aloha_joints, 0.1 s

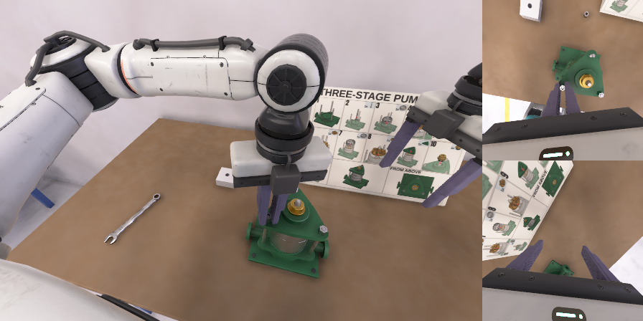R joints 118 33 -114 82 -65 86 100, 522 -201 180, 0 1 -100, -84 -55 0, 100. L joints 100 24 -84 114 103 -95 -61, 349 52 158, 0 0 -100, 46 -89 0, 12. Torso joints 355. Base. Head 21 43. Camera 147 30 480, 69 26 -68, 36 -93 0
[1.745, 0.424, -1.461, 1.994, 1.795, -1.667, -1.072, 0.09, 2.066, 0.575, -1.994, 1.435, -1.141, 1.497, 1.745, 0.78, 0.355, 0.000, 0.000, 0.000, 0.366, 0.743]

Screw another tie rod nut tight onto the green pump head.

[1.716, 0.420, -1.431, 1.990, 1.780, -1.696, -1.549, 0.00, 2.066, 0.574, -1.993, 1.433, -1.140, 1.498, 1.744, 0.78, 0.355, 0.000, 0.000, 0.000, 0.365, 0.743]
